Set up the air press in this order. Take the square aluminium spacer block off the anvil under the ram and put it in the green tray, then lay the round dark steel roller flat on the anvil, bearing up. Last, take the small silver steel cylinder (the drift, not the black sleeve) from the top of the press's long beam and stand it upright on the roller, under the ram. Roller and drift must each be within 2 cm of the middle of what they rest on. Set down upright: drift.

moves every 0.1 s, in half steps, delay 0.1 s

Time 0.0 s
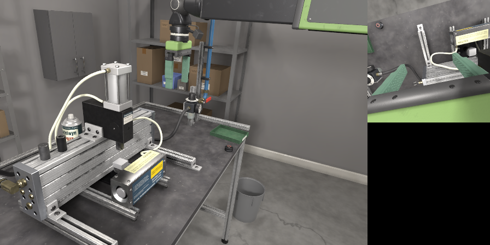C523 R495560478500600500455500411110e515493463

hold
R497500495501500502500
R493500488504500507497
R489498474507502512500
R486496462511504520496
R481492451515504527500
R480486442519504535497
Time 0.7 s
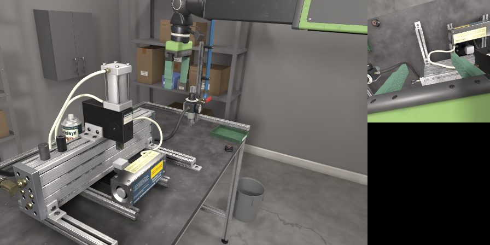C523 R494560475494600503454500411103e518493458

R480478435521504540500
R482470434523506542496
R486464435523506542500
R489456438523506542496
R491450439523506542500
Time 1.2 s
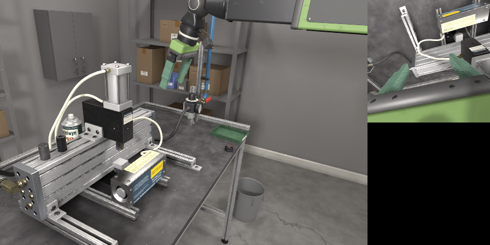C523 R490556463470594518451501413096e532493438

R491442441525506543496
R488436442525508543500
R484430443525508541494
R477426443525510541500
R470420441526510539494
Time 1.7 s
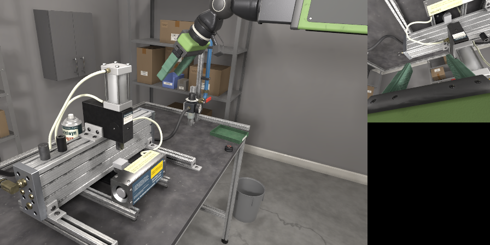C523 R488545451446577534447500415082e546493417

R460416438526512539500
R450414437526512537496
R448418438525512535500
R453424442522512530500
R462438451518510524500
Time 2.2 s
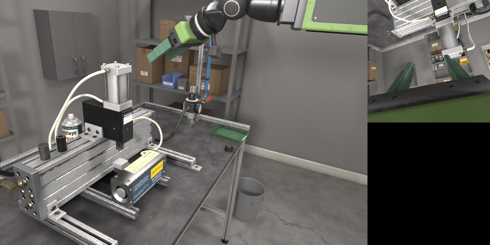C523 R480530439433554551440500420072e549493398

R474452463513508519500
R484468476509504513500
R491482489506502508497
R497490495503500503497
R498496499
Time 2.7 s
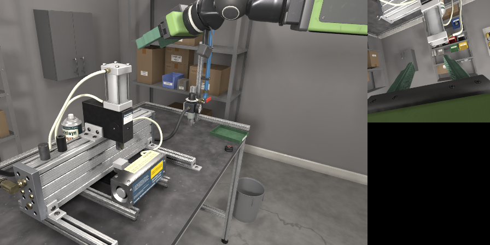C523 R475521432430541558436500423069e547493387

hold
hold
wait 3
R500504500
R500512500e500512500
R500522500e500522500
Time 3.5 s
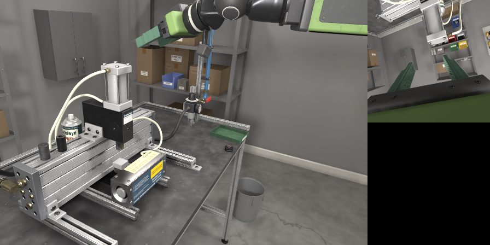C523 R475521432430540559436500423069e547494387

R500532500e498532499
R500542500e498542499
R500550500e498550499
R500560500e498554499
R500568500e496558501
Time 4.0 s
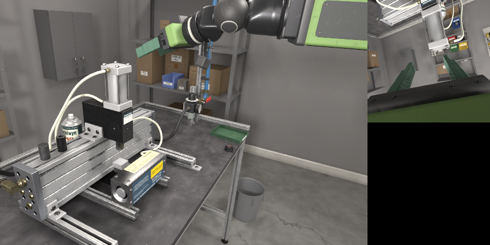C523 R475528432430540559436500423069e547500387

R500574500e495560503
R500574500e496562501
R500572500e498562501
R500568500e498562499
R500568500e498562501
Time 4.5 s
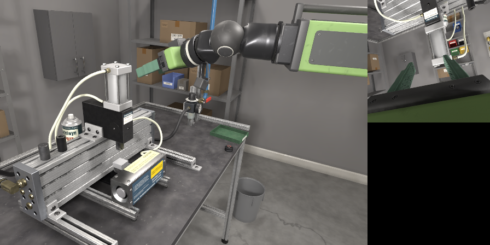C523 R475541432430542558436500423069e546512387

R499568502e498562499
R499566502e498562499
R500566500e498562499
R500566500e498562499
R500568500e498562499
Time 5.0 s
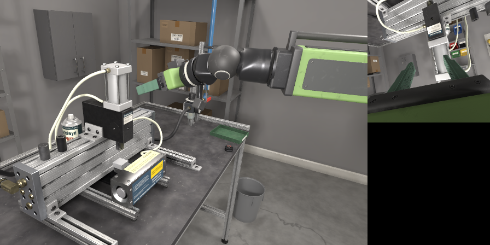C523 R475554432430542558436500423069e546525388

R500564500e498562499
R500566500e498562499
R500566500e498562499
R500566500e498562499
R500566500e498562499
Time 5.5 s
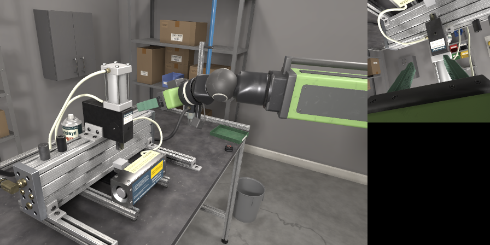C523 R475566432430542558436500423069e546537387

R500566500e498562499
R500568500e498562499
R500568500e498562499
R500568500e498562499
R500566500e498562499
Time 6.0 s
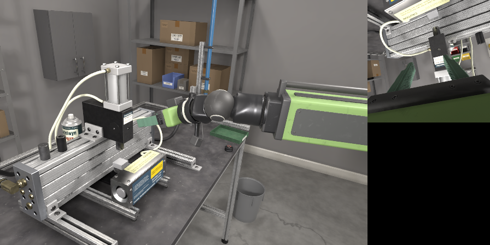C523 R475579432430542558436500423069e546550387

R500564500e498562499
R498566499e498562499
R498566499e498562499
R500566500e498562499
R500566500e498562499
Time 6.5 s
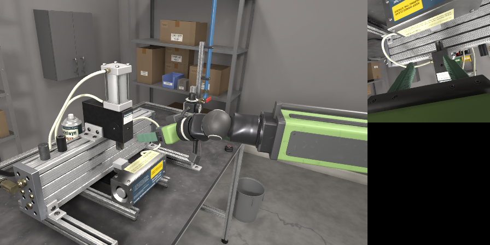C523 R475591432430542558436500423069e546562387

R500564500e500562500
R499558502e501562498
R499550502e501556498
R500538500e501544498
R500526500e501528498
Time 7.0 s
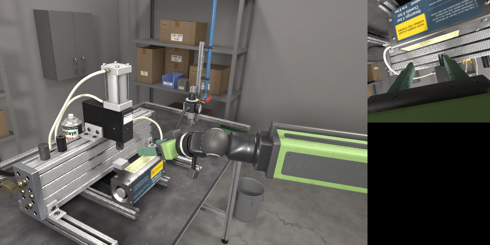C523 R475603432430541559436500423069e547574387

hold
hold
hold
hold
R487502502500496500500
R474504505499492498497
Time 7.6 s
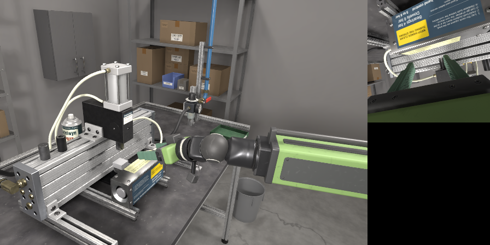C523 R475605432430540559436500423069e547578387

R453506509499484498500
R440508511499478498497
R429510514497472497500
R426516517495472494500
R427524520495476490500
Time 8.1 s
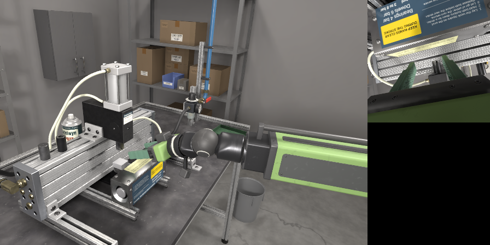C523 R465607434424543549446500416063e541578393

R435532522491480487500
R444540521491486483500
R452544521489492480500
R461546518489496480500
R471544514489498480497
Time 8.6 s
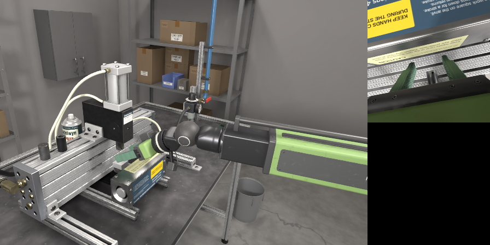C523 R453613438424553538456500410063e529578404

R480542511489498480500
R488538507491498481500
R493532504493500483500
R495526503493500488500
hold
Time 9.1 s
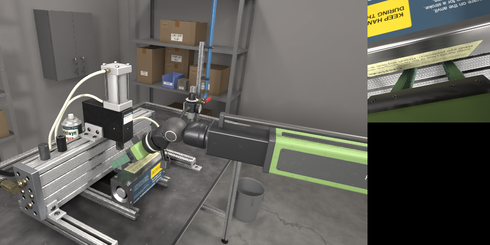C523 R449621440431564534456500410060e520578409

R499510502497500495500
hold
R500502500501500498464
hold
hold
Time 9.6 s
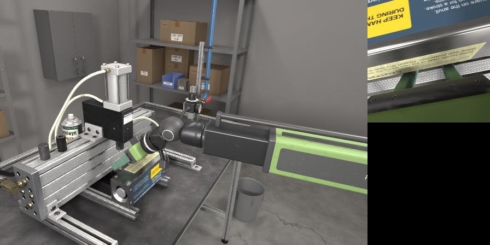C523 R449623440433566533456500410046e518578410

hold
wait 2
R500490500501500504500
R502482499503500509500
R507470496506500516500
R514462494509500519500
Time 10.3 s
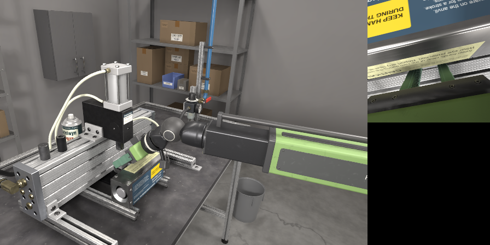C523 R449621440431564533456500410036e519578409

R522456488511502520500
R532454483511502520500
R540454479511502520500
R547454476510504522500
R555454477511506520500
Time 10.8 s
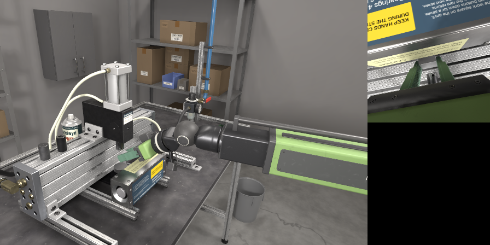C523 R455613437424552538455500410036e529578404

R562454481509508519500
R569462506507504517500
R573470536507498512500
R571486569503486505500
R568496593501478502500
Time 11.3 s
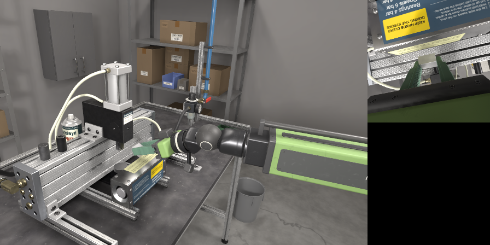C523 R468606437419541542454500411036e544578400

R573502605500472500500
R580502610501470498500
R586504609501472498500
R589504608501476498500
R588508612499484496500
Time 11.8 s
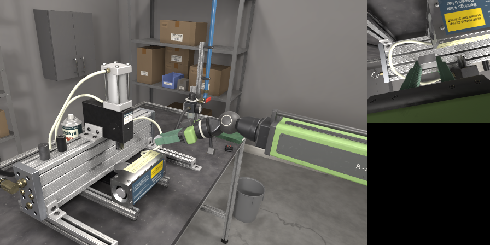C523 R483606458413542527471500404036e560578424

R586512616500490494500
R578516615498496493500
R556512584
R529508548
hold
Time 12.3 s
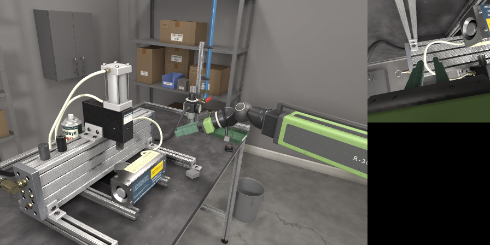C523 R498608479413545521477499403024e573578446

hold
hold
R498504493501496498536
R496510484499490496500
R495518474498482491500
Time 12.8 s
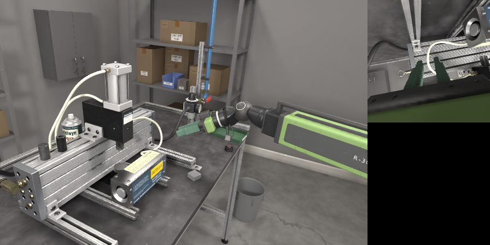C523 R499609480414546520477500403034e574578448

R494526463498476487500
R498534451499468483500
R500538444499462481500
R505542441500458479500
R511542443501458477500
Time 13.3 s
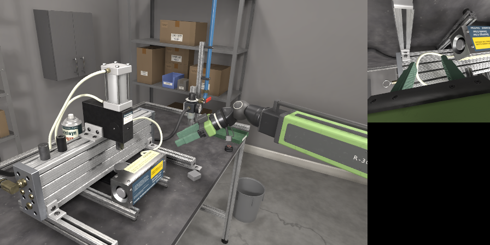C523 R498615471416555504496500400060e572578450

R516544446501456477500
R523542451501456475500
R528542456503456476500
R533540460505456476500
R538540465507456477500
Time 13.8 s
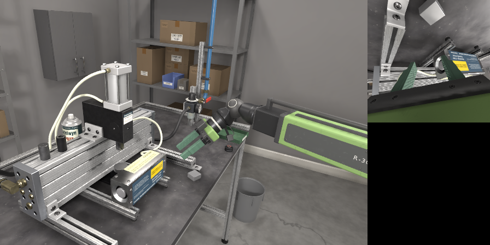C523 R502623461428567481525500403060e568578455

R542538473507456477500
R544536480509456478500
R544534486510458480500
R542530492510462482500
R537526496509466484500
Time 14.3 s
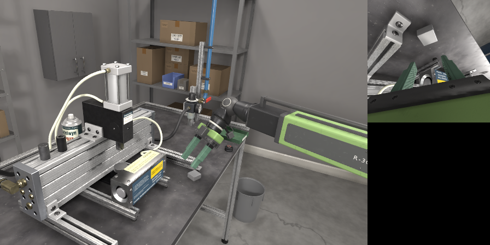C523 R510630456446578467553500415060e564578460

R529520500508474488500
R521514500507482492500
R513508500504490495500
R506504500
hold
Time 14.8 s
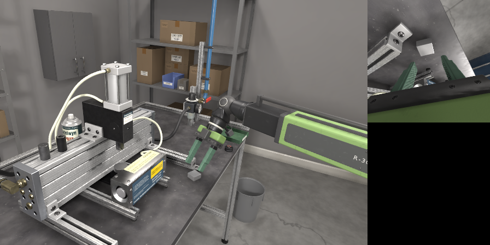C523 R515633456457582464565500424060e561578462

hold
hold
R500508500e499508502
R500518500e499518502
R500524500e499524502
Re499520502
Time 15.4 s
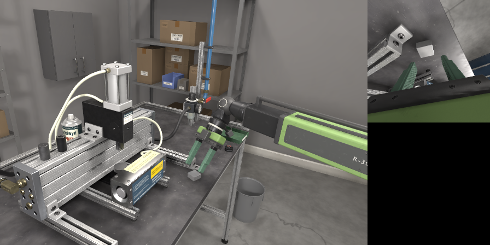C523 R515635456457583463565500424060e561579462

R500510500
hold
hold
R498506501503500497500
R496514501506498493500
R494524500512498487500
